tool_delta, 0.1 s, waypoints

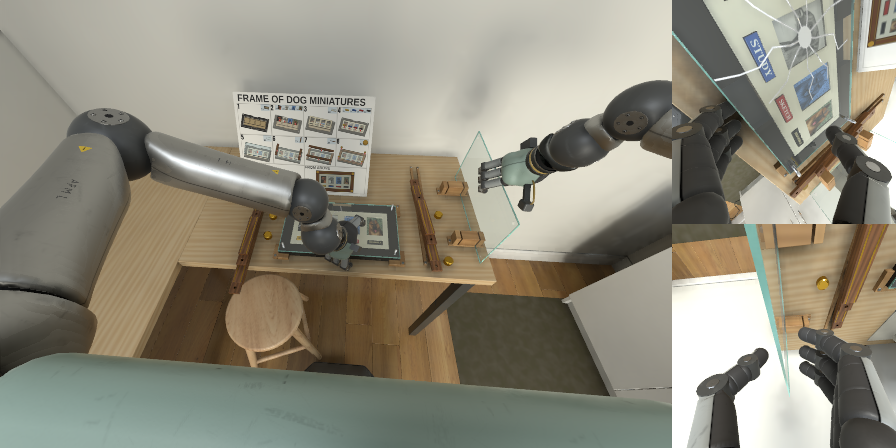R 410 466 464, 4 87 49, -100 0 8, 35, tips 0 -27 145, 23 25 147, 0 25 147, -23 25 147. L 42 595 361, 30 85 44, 46 -53 71, 99, tips 0 59 145, 23 -61 146, 0 -58 147, -23 -58 147. Base. Head 4 54. Camera 646, 0 82 58, 100 0 0

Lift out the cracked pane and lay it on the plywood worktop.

R502500505500500500499t500500500i500500500m500500500r500500500 L502501501501500501501t500501500i500504500m500500500r500500500 B500500500 E495498
